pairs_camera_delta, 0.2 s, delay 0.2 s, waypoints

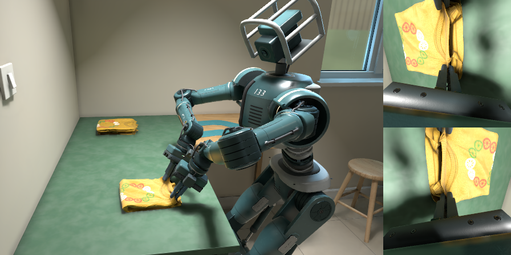R -95 194 1223, -49 87 1, -71 -39 -58, 3. L -58 235 1104, -57 76 32, 82 56 12, 4. Base. Camera 616, 3 -94 -33

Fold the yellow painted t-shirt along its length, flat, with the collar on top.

R: position x=+0 y=-2 z=-1 rotation rx=+0.2 ry=+0.0 rz=+0.0 grip=+1 | L: position x=+1 y=-3 z=-1 rotation rx=-0.1 ry=+0.4 rz=-0.2 | base forward=+0 left=+0 turn_left=+0.0
